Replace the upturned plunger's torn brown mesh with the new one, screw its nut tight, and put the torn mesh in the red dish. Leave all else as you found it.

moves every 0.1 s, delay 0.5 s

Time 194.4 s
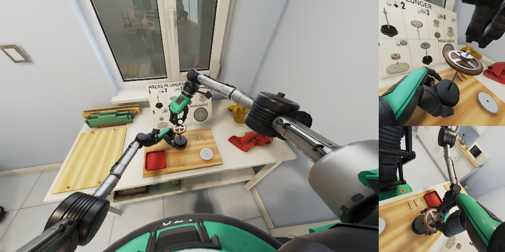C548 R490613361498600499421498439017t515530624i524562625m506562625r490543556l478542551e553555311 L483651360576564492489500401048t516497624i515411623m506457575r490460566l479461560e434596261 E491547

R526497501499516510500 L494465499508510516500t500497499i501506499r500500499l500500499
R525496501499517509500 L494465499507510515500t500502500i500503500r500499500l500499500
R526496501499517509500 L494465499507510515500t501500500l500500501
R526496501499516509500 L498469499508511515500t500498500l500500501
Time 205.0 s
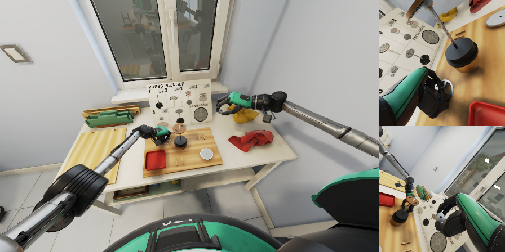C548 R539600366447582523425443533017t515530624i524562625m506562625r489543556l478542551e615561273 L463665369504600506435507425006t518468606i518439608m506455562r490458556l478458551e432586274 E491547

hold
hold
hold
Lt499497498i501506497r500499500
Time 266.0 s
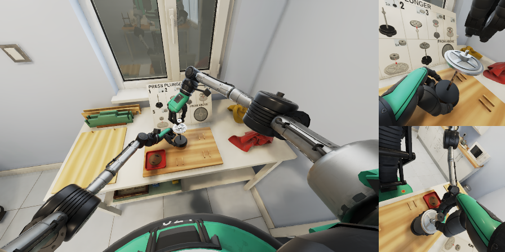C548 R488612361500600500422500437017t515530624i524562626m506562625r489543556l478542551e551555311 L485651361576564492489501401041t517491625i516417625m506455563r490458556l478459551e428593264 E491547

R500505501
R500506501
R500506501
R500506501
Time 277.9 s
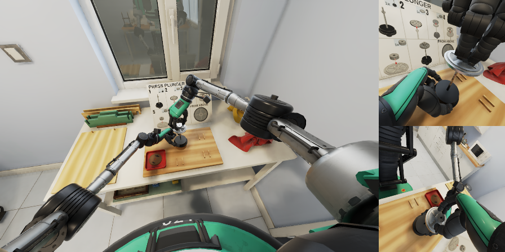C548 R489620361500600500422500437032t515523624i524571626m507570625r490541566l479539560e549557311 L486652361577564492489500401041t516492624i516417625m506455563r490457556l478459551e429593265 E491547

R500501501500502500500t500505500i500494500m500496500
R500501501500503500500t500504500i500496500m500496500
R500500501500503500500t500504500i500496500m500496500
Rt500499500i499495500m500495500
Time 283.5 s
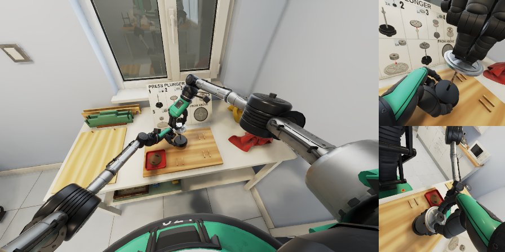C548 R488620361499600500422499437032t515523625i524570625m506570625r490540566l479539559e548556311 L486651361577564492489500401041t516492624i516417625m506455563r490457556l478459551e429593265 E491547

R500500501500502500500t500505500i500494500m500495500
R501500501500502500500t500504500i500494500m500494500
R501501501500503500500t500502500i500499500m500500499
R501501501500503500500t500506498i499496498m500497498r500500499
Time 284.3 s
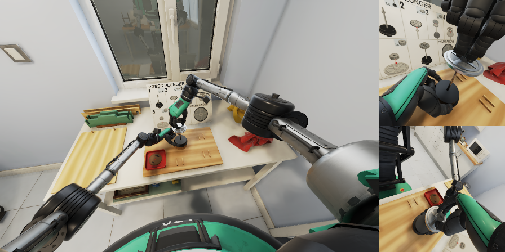C548 R488619361500600500420500440019t515530625i524564626m506564626r490540566l479539559e549556311 L485651361577564492489500401041t516492624i516417625m506455563r490457556l478459551e428593265 E491547

R501500500500547501500r500500497l501501497e548496492
R501501500500546501500r500500497
R501501500500544501500
R501501499500541500500r500501497l500500498e518493496
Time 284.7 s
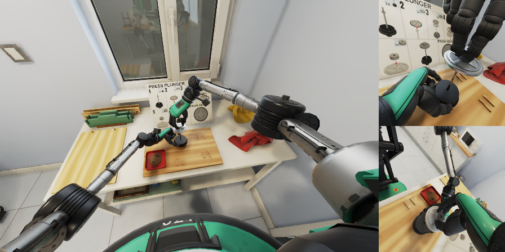C548 R489620361501600500409501459017t515532624i524564625m506564625r490540564l479539558e557557311 L485652361577564492489500401041t516492624i516417625m506455563r490457556l478459551e429593265 E491547

R501501499500540500500
R500501500500541500500
R500501500501543500500m499490497r499501498l500501499
R500500501501547500500
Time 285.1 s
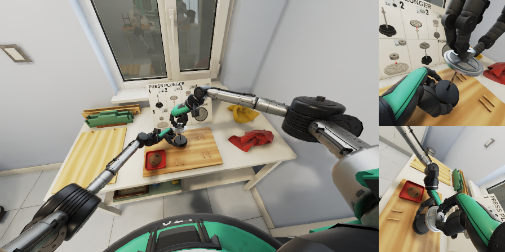C548 R489620361501600500403501524016t515532624i524563625m507564625r490540560l479540554e576556308 L485652361577564492489500401041t516492624i516417625m506455563r490457556l478459551e428593265 E491547

R500500501500552500500
R500500501500556499500r500501499l500501499e463513506
R500500502500558499500
R500500502501559499500
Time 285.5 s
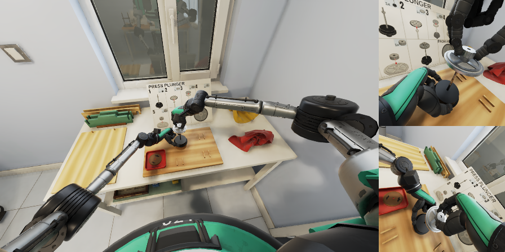C548 R489620361500600499433500574016t515532624i524564626m506564625r491541558l479540553e581555307 L485651361577564492489500401041t516492624i516417625m506455563r490457556l478459551e428593265 E491547

R500500502500559498500e442509500
R500500501500546498500t502517495m500493497r500501500
R500499501500523498500
R501499501500506499500
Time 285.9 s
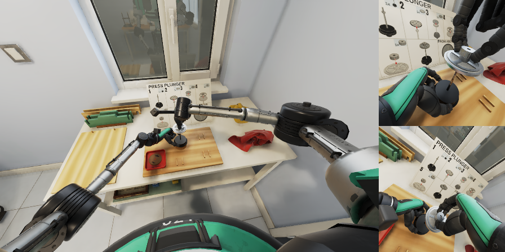C548 R488620361499600499502501600016t516532624i524564626m506563625r490542556l478541551e572560308 L485651361577564492489500401041t516492624i516417625m506455563r490457556l478459551e428593265 E491547

hold
hold
R500500501500499500500t501509498i499496499m500497499
R500500501500497500500t499500500i500499500m500500501
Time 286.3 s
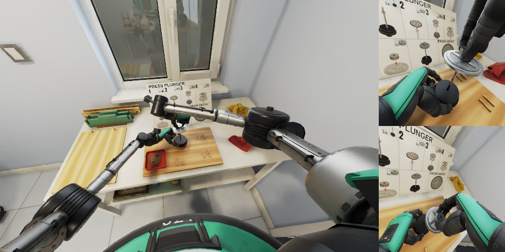C548 R488620361500600500567500574016t516531624i524562625m506562625r490542556l478542551e551564308 L486651361577564492489500401041t516492624i516417625m506455563r490457556l478459551e429593265 E491547

R501500501500495500500t500499500i500501500m500501500
R501500500500490500500t500499500i500502500m500502500
R501500501500473500500t500499499i500502499m500502499
R501500501500454500500t500498500i500503500m500503500e545491502
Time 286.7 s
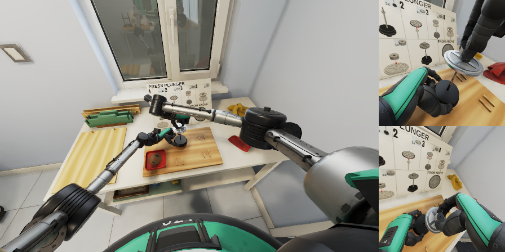C548 R488620361500600500568500573017t516530624i524562625m506562625r490543556l478542551e549564308 L485651361576564492489500401041t516492624i516417625m506455563r490457556l478459551e428593265 E491547

R501500500500445500500t500494500i500506500m500506500r500499502l500498502
R501501499499442500500i500505500r500498506l501497503
R501501499499442500500t500497500r500499505l501498505e544486495
R501500501499443501500r500499503
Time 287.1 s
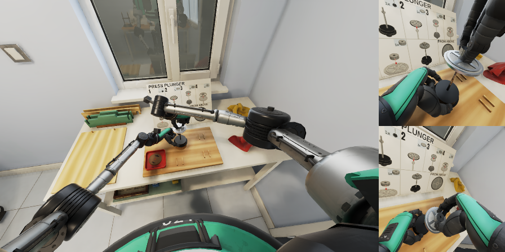C548 R488620361500600500559500581021t516528625i524565626m506564626r490543556l478542551e551564308 L485651361577564492489500401041t516492624i516417625m506455563r490457556l478459551e428593265 E491547

R500500501499449501500r500500502e524481499
R500500501500456501500r500500502l500500502
R501500502500460501500r500500502
R500499502499461502500r500500502l500500502
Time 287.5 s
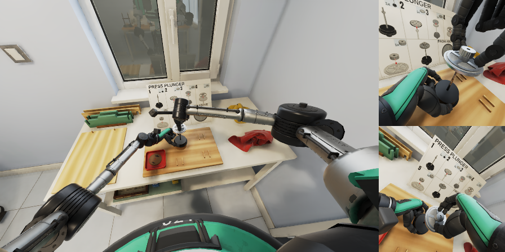C548 R488620361501600500484500599032t515523625i524570625m506570626r490541560l479539554e570561308 L485652361576564492489500401041t516492624i516417625m506455563r490457556l478459551e428593265 E491547

R500499503499461501500r500500502l500500502
R499500503499461501500
R499500502499457501500r500499501 Lt499466494
R499500502500454501500r500499501
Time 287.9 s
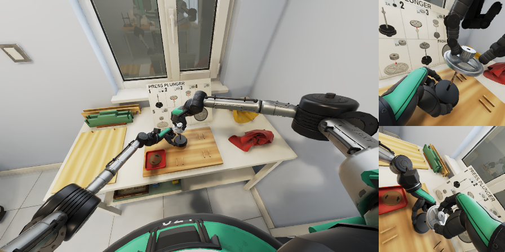C548 R489620360502600500424501565033t515523624i524570625m506570626r490541563l479539557e580554307 L485651361577564492489500401041t516492624i516417625m506455563r490457556l478459551e428593265 E491547

R499500502500454501500
R499500502500456500500
R499500501500460500500
R500500501500474499500
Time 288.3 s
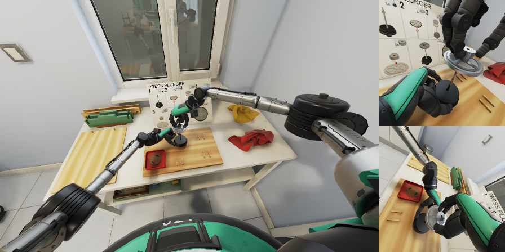C548 R489620361501600500401501513033t515523624i524570625m506570626r490541565l478539559e577555308 L485651361576564492489500401041t516492624i516417625m506455563r490457556l478459551e428593265 E491547

R500500501500489499500
R501500501
hold
hold
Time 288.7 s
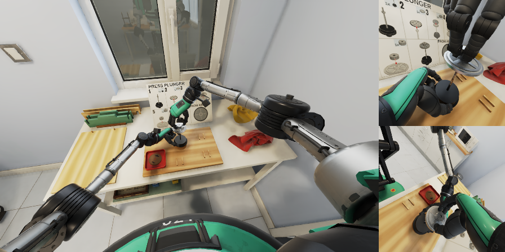C548 R488620361499600500413499450033t515523624i524570625m506570626r490540566l478539559e559557311 L485651361576564492489500401041t516492624i516417625m506455563r490457556l478459551e428593264 E491547

hold
hold
R500500502
R501501502
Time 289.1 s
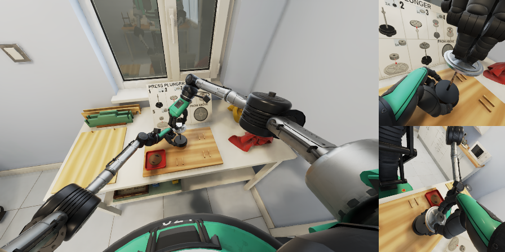C548 R488619361499600500422500437033t515523624i524570625m506570626r490540566l478539559e547555311 L485651361576564492489500401041t516492624i516417625m506455563r490457556l478459551e428593265 E491547

R501501502
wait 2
R499500500500501500500t500503500i500499500m501497500
R499500500500502500500t500505500i500496500m501495500
R500500500500503500500t499505500m500495500
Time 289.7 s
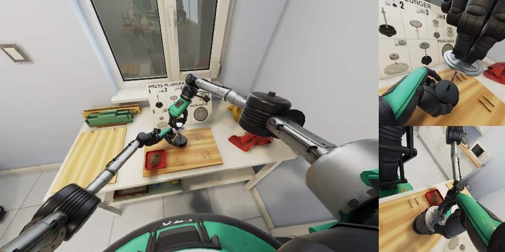C548 R489620361500600500422500437033t515523624i524570625m506570626r490540566l478539559e547555311 L485651361576564492489500401041t516492624i516417625m506455563r490457556l478459551e428593265 E491547

Rt499505500i500496500m500494500e506497501
R500500500500502500500t500505500i500496500m500494500
R501500501500503500500t500504500i500496500m500499499
Rt500499500i500495500
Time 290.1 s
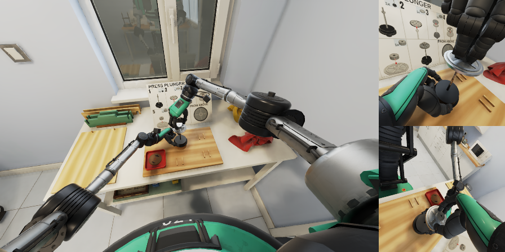C548 R488620361500600500422500437032t516523624i524570625m506570626r490540566l478539559e547555311 L485651361576564492489500401041t516492624i516417625m506455563r490457556l478459551e428593265 E491547

R501501501500505500500t501504499i499499500m500495498
R501502501500521500500t501510497i499496498m500491497r500501498l500500498
R502501501500538500500t502514496i499495498m499490497r500500497l501500497
R502500500500545501500t501515496i499493498e556501493
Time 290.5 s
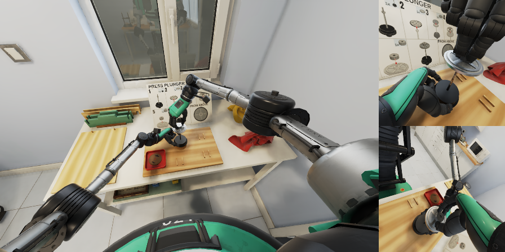C548 R488619361500600500420500440021t515529625i524566625m507564626r490540566l478539559e550555311 L485651361576564492489500401041t516492624i516417625m506455563r490457556l478459551e428593265 E491547

R502501500500546501500t501515495m499490497r500500497l501501497e547491493
R501501500500545500500t501516495i499492498r500500497
R501501499500541500500t501515495m500489496l500500498
R500501499500537501500r500500497l500500498e516481500
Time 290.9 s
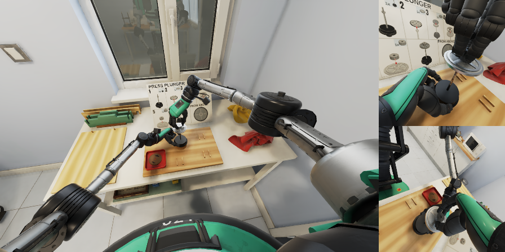C548 R488620361501600500412501452019t515530624i524564625m507563625r490540566l478539559e557556311 L486651361577564492489500401041t516492624i516417625m506455563r490457556l478459551e429593265 E491547

R501501499500535501500
R501501499500536500500r500501497l500501498
R500501500500538500500e497498501
R500501500500539500500
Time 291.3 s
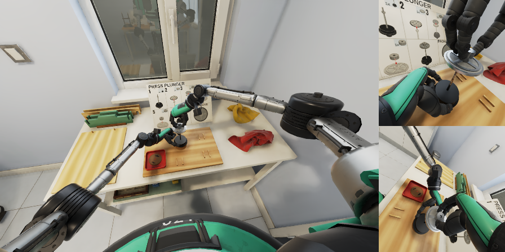C548 R489620361501600500401501515017t515532624i524564625m506563626r490540562l479540555e575554309 L485652361576564492489500401041t516492624i516417625m506455563r490457556l478459551e428593265 E491547

R500501500500544500500r499501499l500501499
R500501501500552500500e473511506
R499501501500557499500
R499501501500558499500i498492497m500490496r500501499
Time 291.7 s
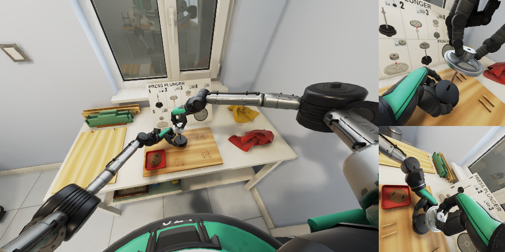C548 R489620361500600500422500563017t515532624i524564625m506563626r491540559l479540553e580547309 L485651361577564492489500401041t516492624i516417625m506455563r490457556l478459551e428593264 E491547

R500500502500558499500e448513503
R500500502500558499500
R500500501500542498500
R500500500500519498500
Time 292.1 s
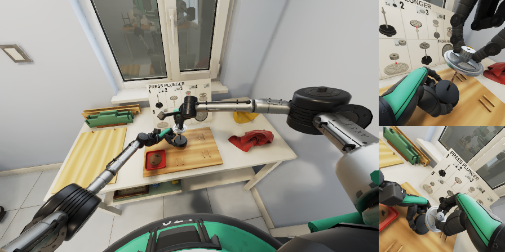C548 R488620361499600499475500597017t515532624i524564625m506563626r490542557l478541552e574551310 L485652361576564492489500401041t516492624i516417625m506455563r490457556l478459551e428593265 E491547

hold
hold
R501500501500499500500t501511497i499496499m500495498
R500500501500498500500t500503500i500499500m500499500
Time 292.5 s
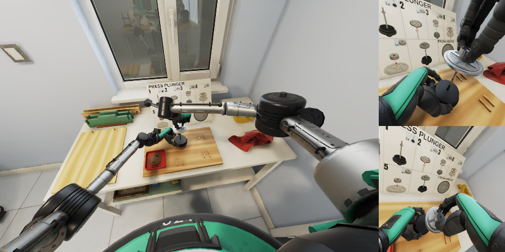C548 R488620361498600500555501584017t515530624i524563625m507562625r490542556l478541551e554556311 L485651361576564492489500401041t516492624i516417625m506455563r490457556l478459551e428593265 E491547

R500500501500496500500t500499500i500501500m500501500
R501500501500491500500t500499500i500501500m500501500
R501500501500473500500t500498500i500502500m500502500e527493503
R501501500500454500500t500498500i500503500m500503500
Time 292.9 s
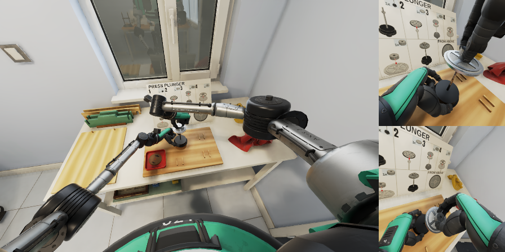C548 R488620361500600500568500573017t515530624i524563625m507562625r490542556l478541551e549557310 L485651361576564492489500401041t516492624i516417625m506455563r490457556l478459551e428593265 E491547

R501501500500444500500t500495500i500505500m500507500r500499502l500499502e551487499
R501500500499442500500r500499504l500499504
R501499500499442501500m500503500l500499503e543485494
R501501499499444501500r500499506l501499505
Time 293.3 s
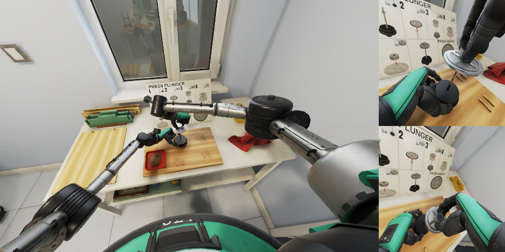C548 R488620361500600500563500578021t515528625i524564625m507563626r490542556l478541551e551557311 L485652361576564492489500401041t516492624i516417625m506455563r490457556l478459551e428593265 E491547

R501500500500451501500e522483497
R500500501500459501500r500499505l501499504
R500499502499463501500r500500502l500500502
R500500503499465501500l500500501
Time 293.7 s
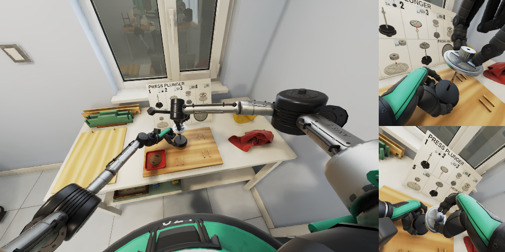C548 R488620361501600500494500600030t515524625i524569625m507570626r490541558l478541553e569553311 L485652361576564492489500401041t516492624i516417625m506455563r490457556l478459551e428593265 E491547

R500499503500466501500r500500501
R500500502500466501500
R499499502499463501500e485525499
R499499503499456500500e472531499
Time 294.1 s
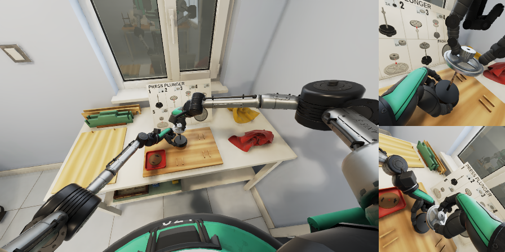C548 R489620361501600500430501571032t515523625i524570625m507570626r490540565l479539558e579546310 L485652361576564492489500401041t516492624i516417625m506455563r490457556l478459551e428593265 E491547

R500500502500452500500
R500501501500454501500
R499501502500457500500
R499500502500464500500
